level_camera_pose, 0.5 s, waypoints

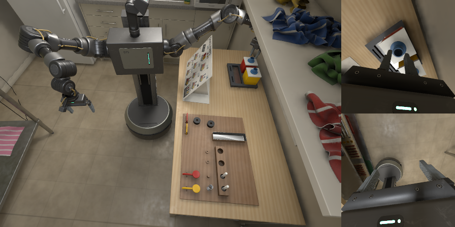R -486 795 532, 0 100 0, -100 0 -6, 110. L 634 788 1037, 0 100 -1, 67 0 -74, 33. Base. Camera 949, 2 84 55, 100 -2 0
R378699383500600500400500494110 L659697509500600499567500426033 B500500500

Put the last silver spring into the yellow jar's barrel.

L659695509
